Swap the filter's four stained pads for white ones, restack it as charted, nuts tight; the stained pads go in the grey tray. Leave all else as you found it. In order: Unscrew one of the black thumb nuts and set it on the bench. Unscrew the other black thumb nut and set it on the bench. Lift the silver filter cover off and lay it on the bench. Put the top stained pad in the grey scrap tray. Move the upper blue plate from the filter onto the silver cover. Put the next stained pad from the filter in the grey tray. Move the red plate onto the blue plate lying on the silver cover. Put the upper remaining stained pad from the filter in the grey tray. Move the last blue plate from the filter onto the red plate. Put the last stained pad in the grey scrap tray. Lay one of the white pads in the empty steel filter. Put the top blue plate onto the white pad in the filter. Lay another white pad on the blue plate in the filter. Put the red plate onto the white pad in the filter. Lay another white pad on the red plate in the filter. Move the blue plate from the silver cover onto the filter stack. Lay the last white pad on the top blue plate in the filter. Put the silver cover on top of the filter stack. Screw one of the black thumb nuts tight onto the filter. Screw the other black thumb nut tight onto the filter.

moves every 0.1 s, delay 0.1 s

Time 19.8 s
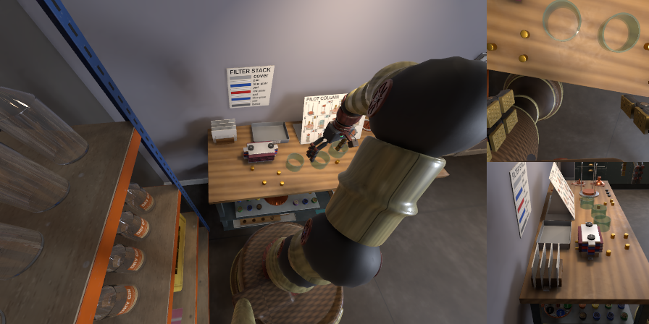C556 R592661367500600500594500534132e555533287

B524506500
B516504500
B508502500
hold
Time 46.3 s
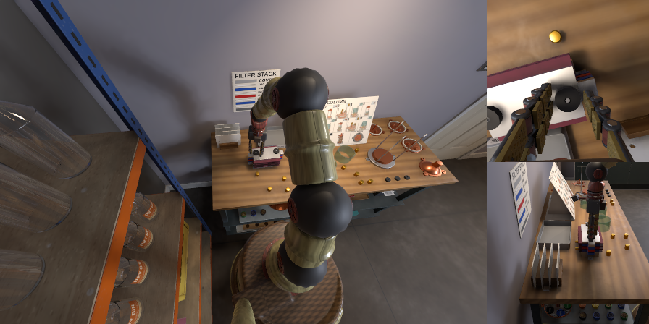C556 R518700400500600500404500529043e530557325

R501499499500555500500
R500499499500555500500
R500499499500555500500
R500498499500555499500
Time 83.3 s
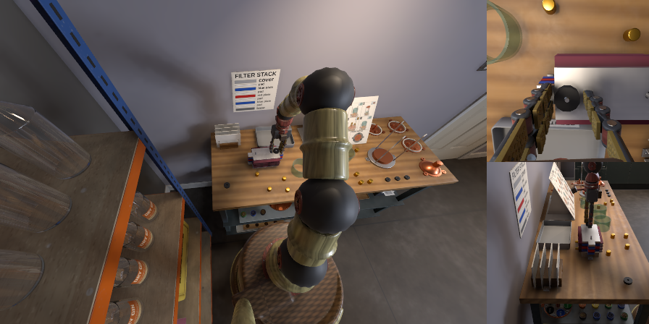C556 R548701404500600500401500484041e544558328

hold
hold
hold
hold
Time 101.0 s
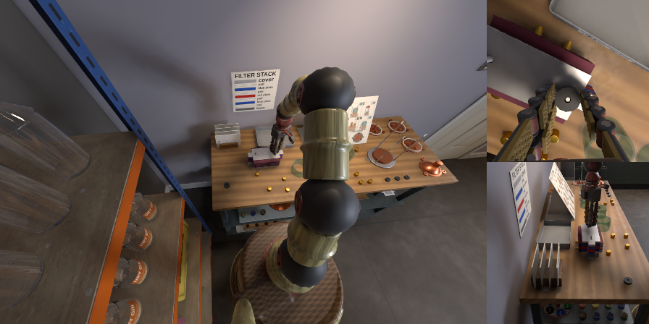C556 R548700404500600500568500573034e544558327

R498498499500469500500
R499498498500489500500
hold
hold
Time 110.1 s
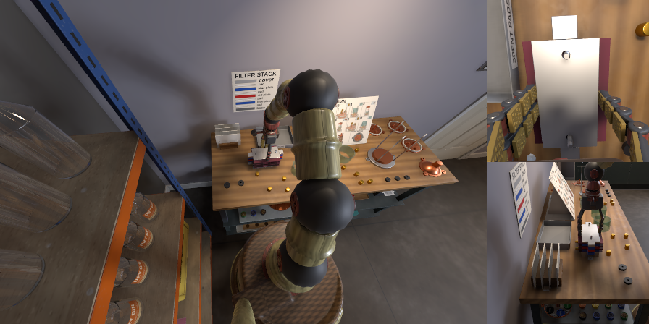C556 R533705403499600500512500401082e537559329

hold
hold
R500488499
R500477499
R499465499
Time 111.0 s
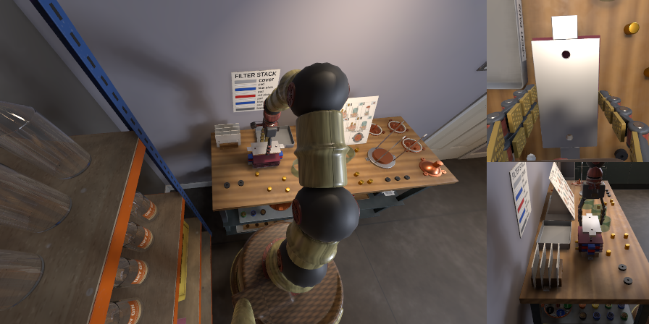C556 R528690402499600500512500401082e534552321

R448499497
R448502495500500500500
R448502494
R448502493
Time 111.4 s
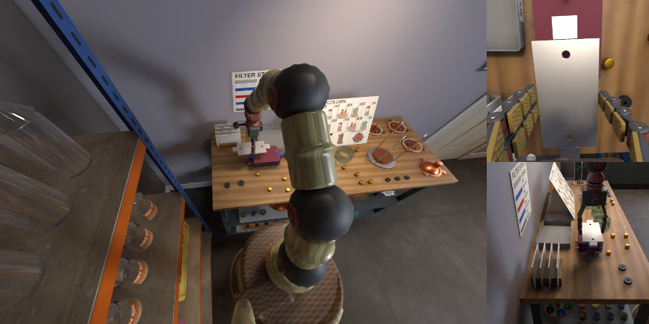C556 R506690400501600500512500401082e524553321

R449503494
R453511495
R459522496
R474535498
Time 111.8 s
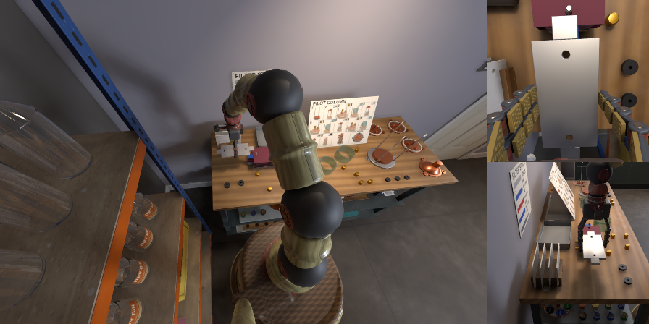C556 R484695398501600500512500401082e513558324

R490544499
R500545499
R502540499
R502529499
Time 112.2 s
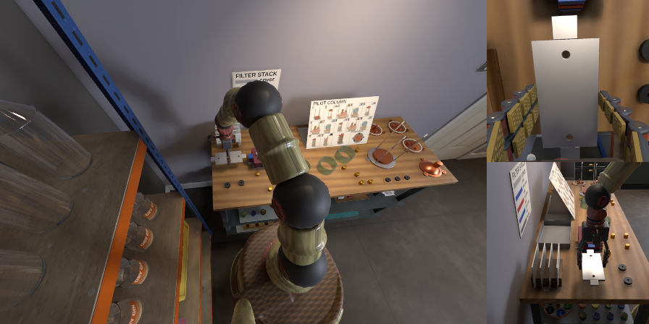C556 R479714397500600499512499401082e509569331

R502520499
R502514500
R502513499500500500513
R502507500
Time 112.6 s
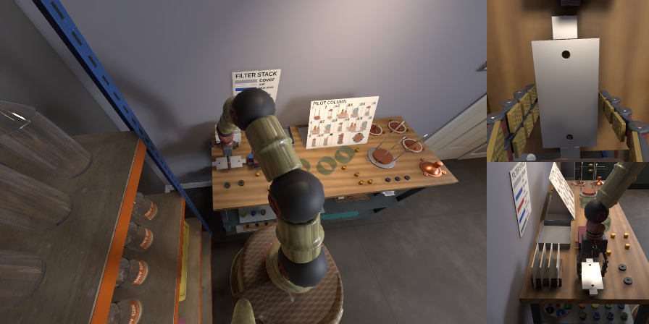C556 R479724397500600500512500401082e507575334

hold
hold
hold
Re498500506
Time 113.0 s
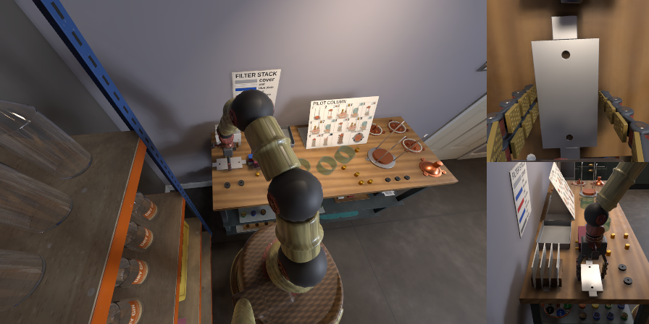C556 R479725398500600500512500401091e507575335

hold
hold
hold
R501487499
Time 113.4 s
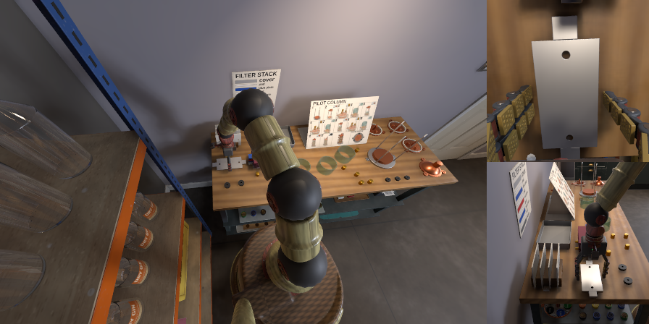C556 R479725398500600500512500401095e507575335

R501475499
R501461499
R502454498
R504447500
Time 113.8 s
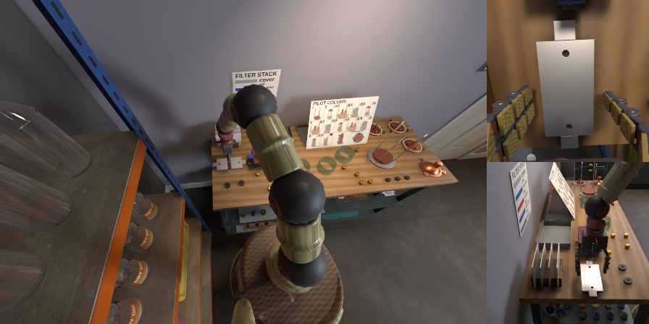C556 R479713397500600500512500401095e510565329

R510449500500500500507
R525459502
R541474503499500500513
R551487504
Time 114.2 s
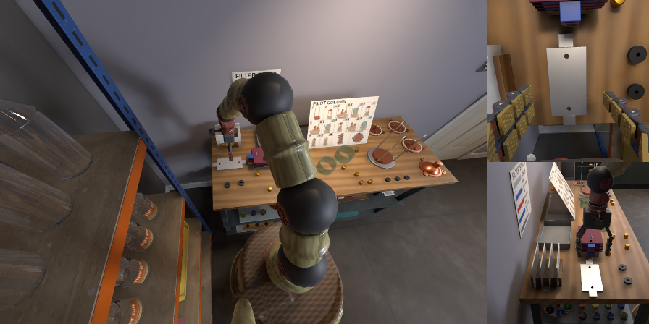C556 R487694398500600501512501401096e518555323

R554495504499500500516
R555499504
R554499504500500499508
R554499503
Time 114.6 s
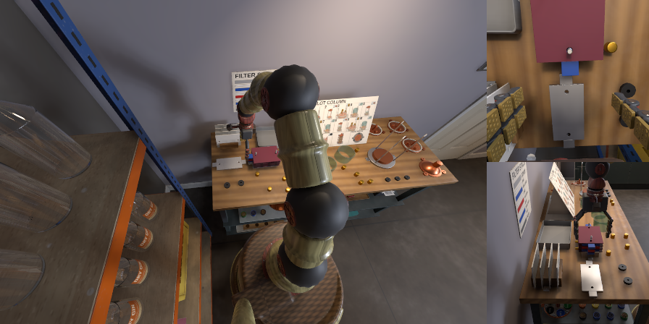C556 R509693400499600500512500401115e528553322

R553500503500500499508
R547509503
R537520502
R520527501
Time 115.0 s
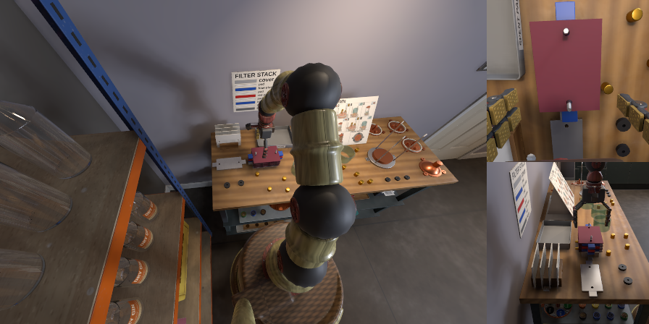C556 R530696402499600500512500401125e537555326

R506528500
R499524499
R498518498
R499509499
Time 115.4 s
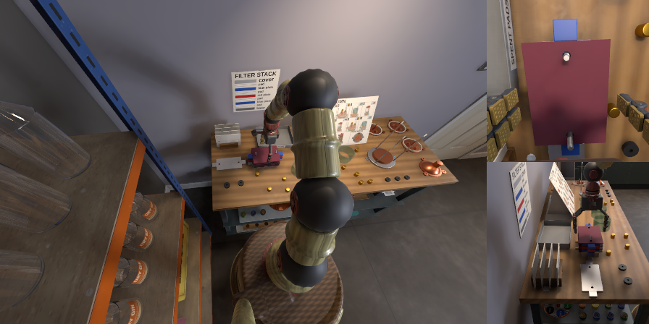C556 R534708402500600499512499401125e537561330

hold
hold
R500498499501500500483
hold
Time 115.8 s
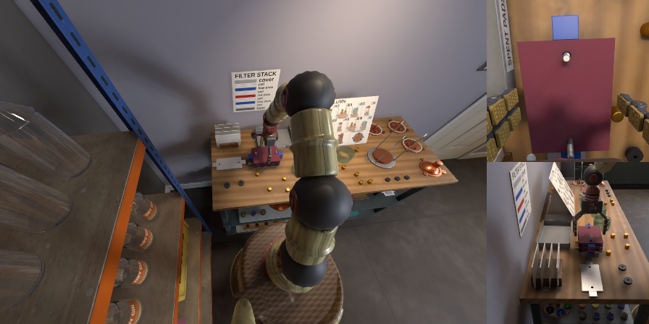C556 R533709402500600500512500401125e537562331

R500498499500500500500
hold
hold
hold
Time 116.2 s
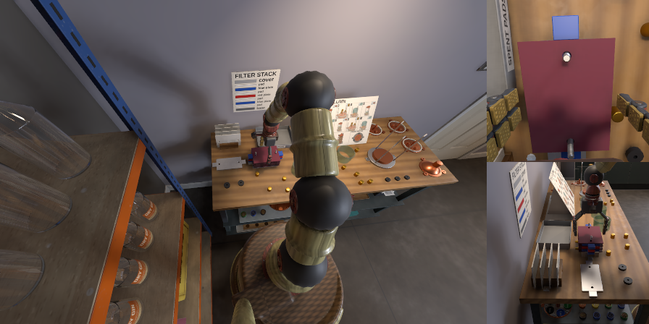C556 R533709402500600500512500401120e537562331

hold
hold
hold
R500499499500500500496
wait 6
R500488498
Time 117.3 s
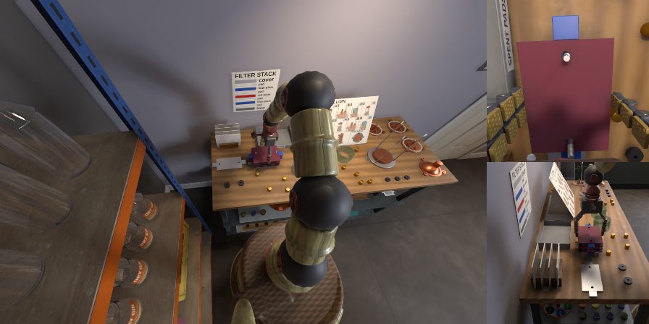C556 R533709403500600500512500401111e537562331

R500477499
R500467500
R501464502
R506468513
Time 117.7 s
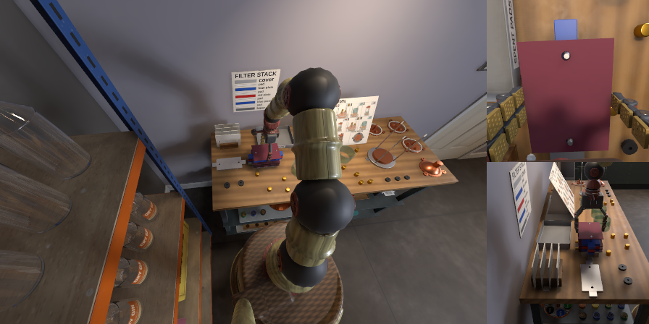C556 R534699403500600501512501401111e538555325

R511478527
R515490539499501500500
R518498547500502500500
R519501548
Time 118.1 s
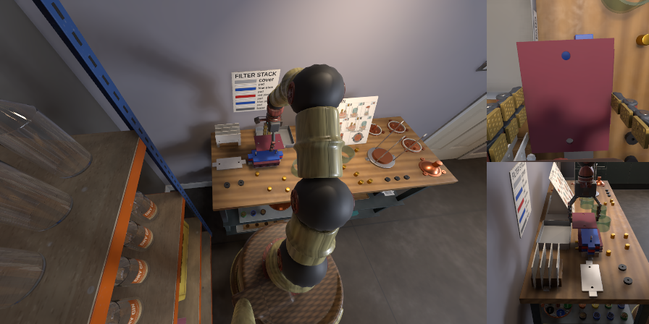C556 R538692416500600499511499401111e540561334

R519500548501501500500
R519500547502501500500
R519503546502502500500
R516514541
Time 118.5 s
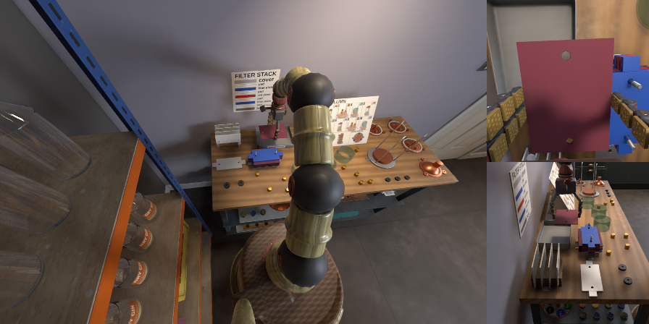C556 R547693437499600499509499400111e545574346

R512527534
R507537519
R502539506
R499531499
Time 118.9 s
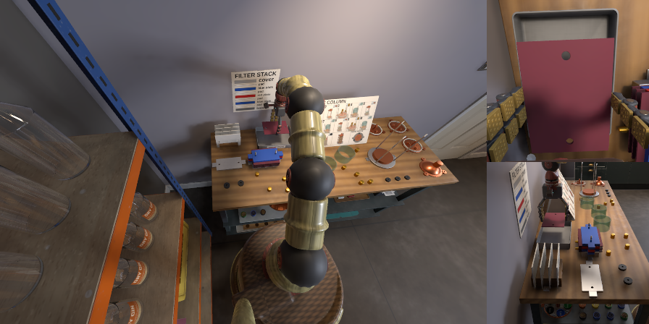C556 R551706449499600499508499400111e546590355

R499520498
R499510498
hold
hold
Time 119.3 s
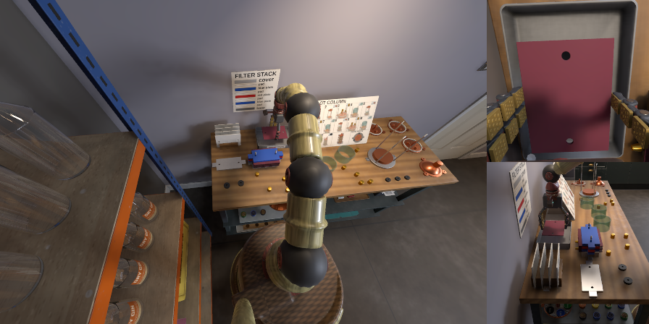C556 R551715449499600500508500400111e546593357

hold
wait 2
R499497498
R498497498
hold
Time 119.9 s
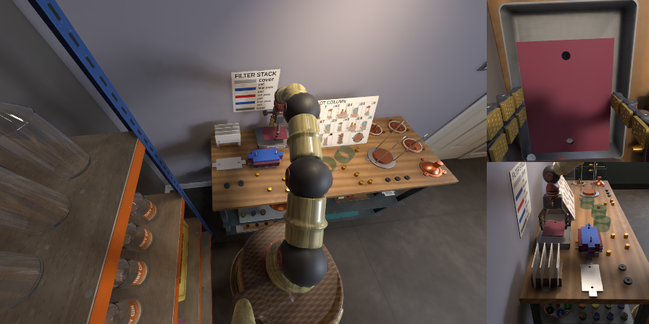C556 R551715449499600500508500400111e546593356

R499498498
hold
hold
R502507497
R503516495500501499500
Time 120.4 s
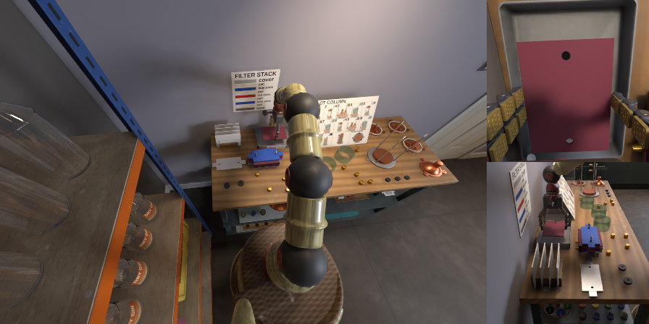C556 R551716449499600500508500400111e546593357

R502521496
R500519498
R499516498
R499512499501500500510
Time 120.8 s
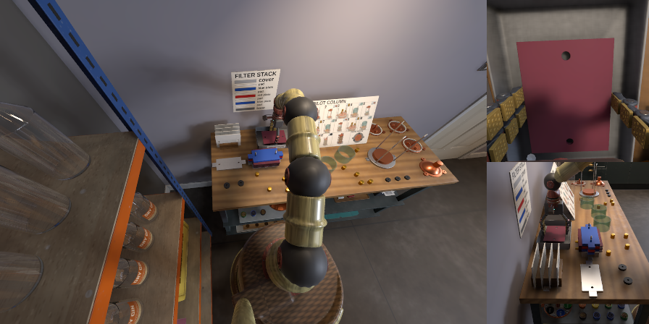C556 R552725448500600500508500400111e547599358

R499505499501500500505
hold
hold
hold
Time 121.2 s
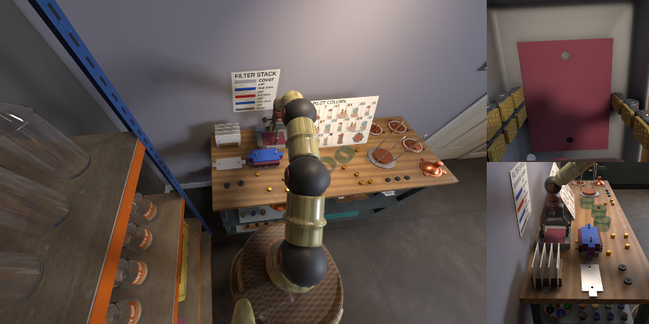C556 R552727448500600500508500400117e547599359

hold
hold
hold
R500487499
R500475499
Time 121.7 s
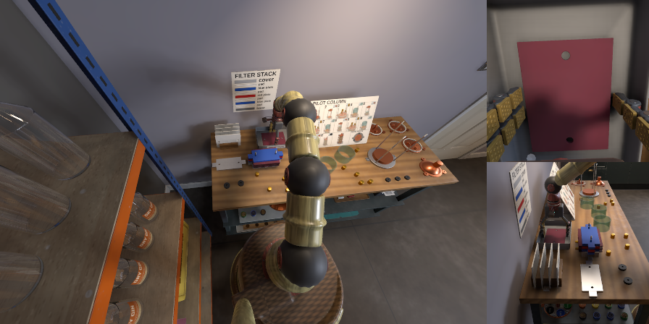C556 R552726448500600500508500400116e547599358

R500463499
R500457497
R499450498
R498448496499500500496
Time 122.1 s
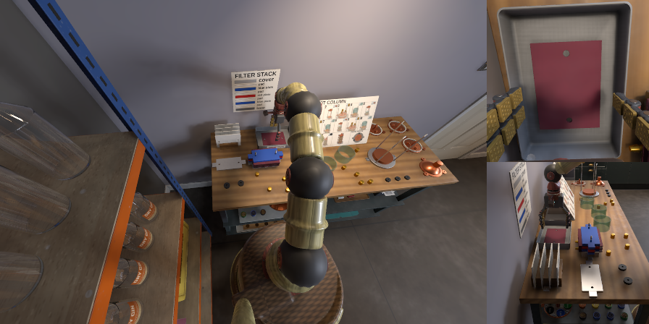C556 R552708448500600501508501400117e546588354

R493453485
R488463471499499500491
R483478458
R481491452500499500486
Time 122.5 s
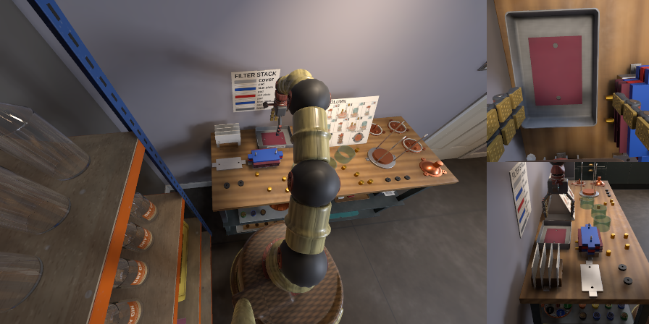C556 R548693437500600501508501400113e544572344

R479498449499498500500
R479499449499498500492
R479499450
R480501450499499501496
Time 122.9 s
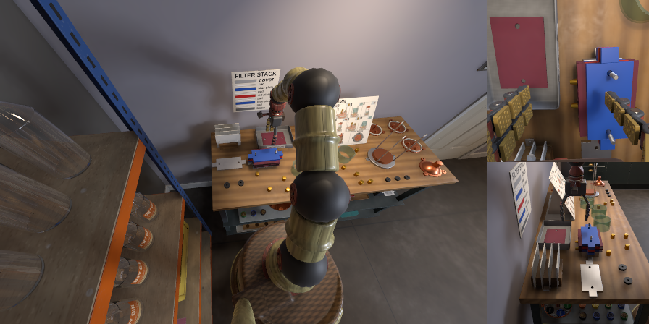C556 R539693416500600501510501401098e540559331

R483508457
R486518466499499500500
R492525481
R497527494
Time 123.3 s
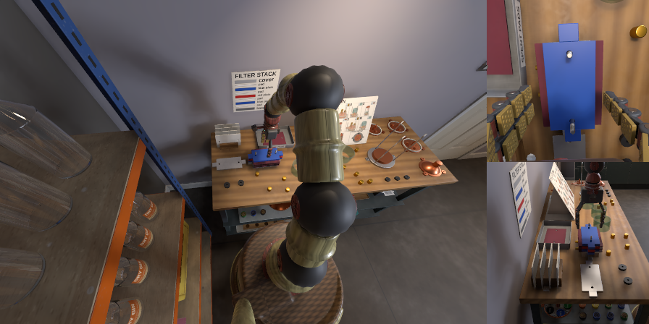C556 R533700403500600501512501401096e537557327

R500524499
R501518499
R501509498
hold
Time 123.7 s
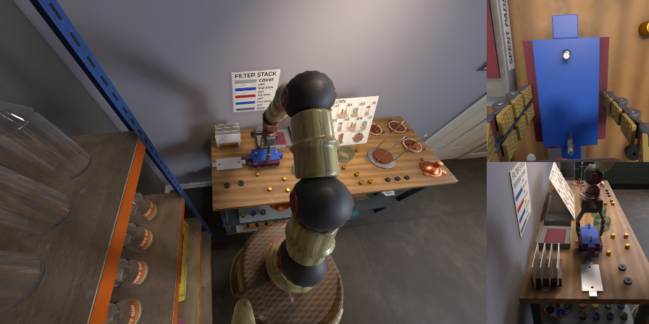C556 R533709402500600500512500401096e537561330

hold
R500498499500500500479
hold
hold
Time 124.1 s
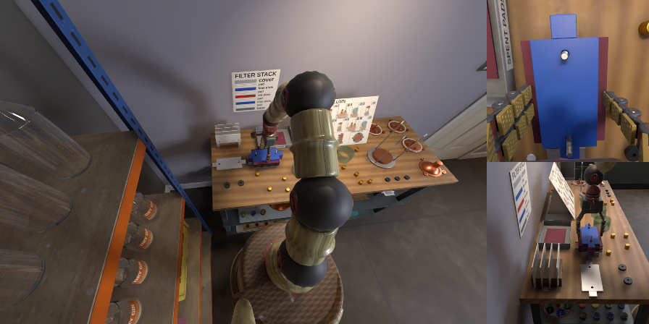C556 R533709402500600500512500401096e537561331

hold
hold
hold
hold
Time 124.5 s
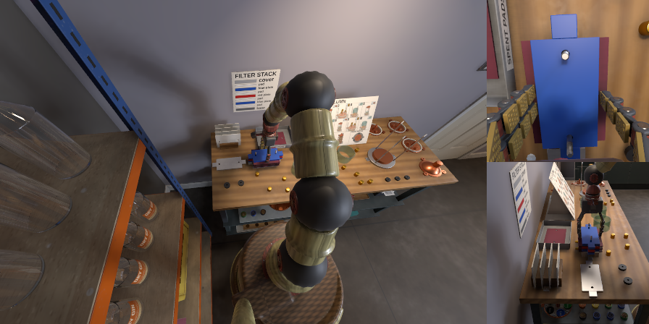C556 R533709402500600500512500401082e537561330

hold
hold
R499499499500500500492
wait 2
R500499499
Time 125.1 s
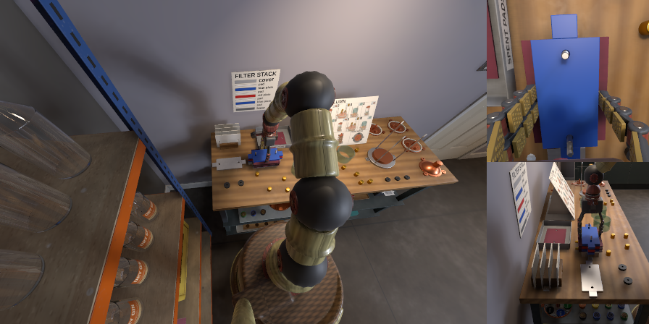C556 R533709402500600500512500401081e537561331

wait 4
R500488499
R500476499
R500465499
R499461498
